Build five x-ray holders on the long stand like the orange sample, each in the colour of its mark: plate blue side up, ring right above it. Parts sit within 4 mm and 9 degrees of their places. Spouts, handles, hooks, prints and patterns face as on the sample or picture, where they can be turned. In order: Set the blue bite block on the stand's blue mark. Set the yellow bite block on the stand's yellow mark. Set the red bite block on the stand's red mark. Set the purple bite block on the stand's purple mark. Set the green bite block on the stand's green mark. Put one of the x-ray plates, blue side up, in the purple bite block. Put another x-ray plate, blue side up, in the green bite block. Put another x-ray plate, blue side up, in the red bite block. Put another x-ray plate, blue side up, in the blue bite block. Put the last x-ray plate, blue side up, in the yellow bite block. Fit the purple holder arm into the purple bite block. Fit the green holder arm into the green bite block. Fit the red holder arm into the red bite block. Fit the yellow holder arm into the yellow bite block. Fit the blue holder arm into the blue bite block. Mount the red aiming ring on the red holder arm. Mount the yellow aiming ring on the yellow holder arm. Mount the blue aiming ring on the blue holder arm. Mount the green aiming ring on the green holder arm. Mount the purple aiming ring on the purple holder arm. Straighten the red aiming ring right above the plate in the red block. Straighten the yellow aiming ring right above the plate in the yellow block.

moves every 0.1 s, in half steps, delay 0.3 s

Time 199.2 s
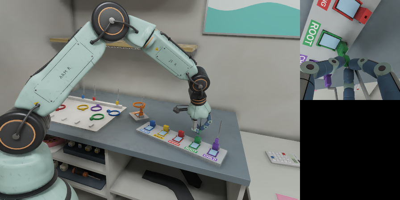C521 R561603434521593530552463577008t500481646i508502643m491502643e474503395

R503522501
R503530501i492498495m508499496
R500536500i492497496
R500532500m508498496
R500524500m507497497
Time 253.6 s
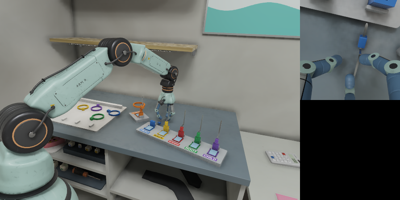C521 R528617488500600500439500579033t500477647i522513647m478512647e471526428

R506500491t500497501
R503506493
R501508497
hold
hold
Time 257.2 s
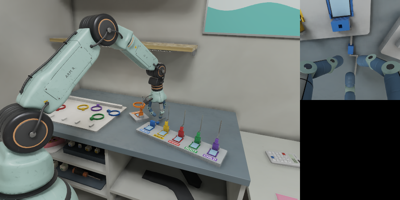C521 R518613483512598512469492595027t500478646i519511646m481511646e460508421

hold
R502510503499500503500
R506522506499502506500
R505526504
R502522503
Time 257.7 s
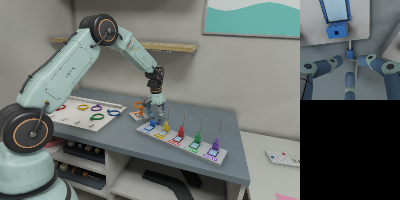C521 R518615483512598512470492595027t500478646i519511646m481511646e460509421

R501518502
R501514502
R501510502
R501506502
hold
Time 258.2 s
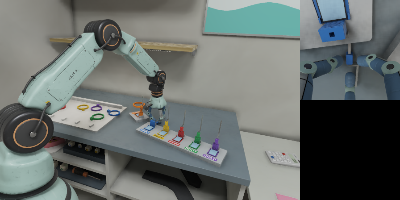C521 R518621484510599512471492595027t500478646i519511646m481511646e462512423

hold
hold
Rt500506502i493496499m499501500
Ri491495497
Rt500507501i491495497
Rt500507500i491495496
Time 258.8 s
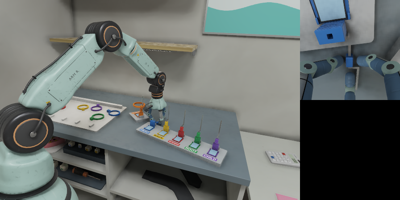C521 R519622485510599512471492595025t500479647i518510646m481511646e463513424

Rt500508500i491495496
Rt500509499i492494496
Rt500512496
Rt500518492
Rt500519489
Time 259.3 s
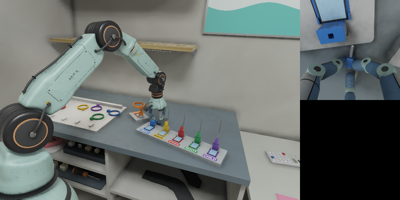C521 R519622484510599512471492595016t500486650i508508644m481512646e463513424

hold
Rt500514490
hold
R500496500t500511492
R500478500t500510493
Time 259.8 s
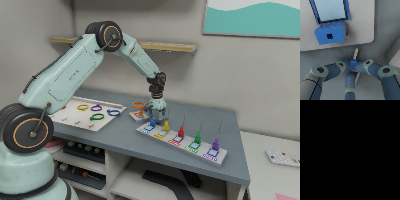C521 R519622485510599512471492595014t500493647i508514645m481512646e463513424

R499458498
R496438493
R489428486
R469438467498504501500
R453458447498512501500
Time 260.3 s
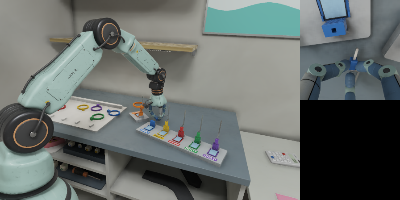C521 R518616484510599512471492595014t500492645i509514645m481512646e462511422

R444478432498522501500
R439492425498530501500
R442502421498534501500
R448508420498536501500
R459512422500536500500
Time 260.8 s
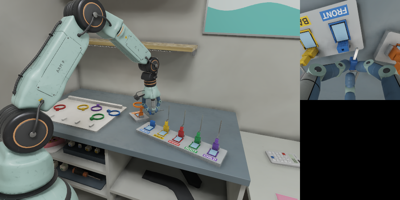C521 R506604469512599510486492599014t500492645i509514645m481512646e449495409

R472512428500536500500
R487512439498536501500
R501514454498536501500
R514514470500536500500
R520514480502536499500
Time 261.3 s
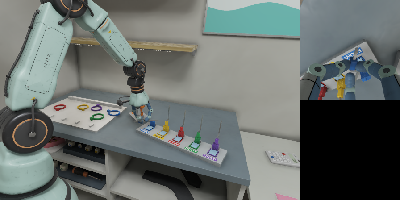C521 R496606450514599506517492598014t500492645i509514645m481512646e441488401

R523512492502536499500
R526514500501536497500
R527516504501536497500
R526516507501536497500
R523516509502536496500
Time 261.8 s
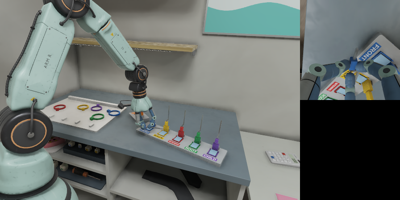C521 R502611444516599501552490585014t500492645i509514645m481512646e444489401

R518518510502534496500
R513518508502532496500
R507516507502528496500
R503512505501516497500
R501510502502506499500
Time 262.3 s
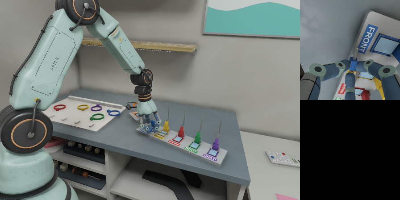C521 R508615446518598497577488563014t500492645i509514645m481512646e449494406

hold
hold
hold
R500504500
R500510500
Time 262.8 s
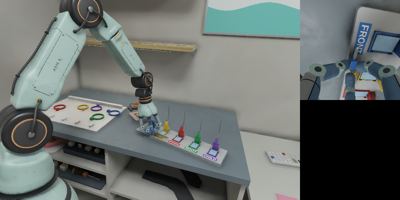C521 R508617446519598497581486556014t500492645i509514645m481512646e450495408

R499510498
R499506498
hold
R500502500
hold
hold
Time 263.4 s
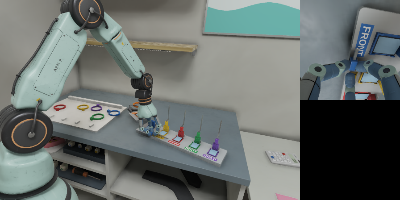C521 R508619446519598497581486557014t500493645i508514645m481512646e451495408

Rt500500501i496494498
Rt500499500i499500500
Rt500498500i502501500m498501500
R500500500t500497499i504502500m496502500
R501494502t500489500i508501500m496503500
R501486502t500488500i509499501m499500500
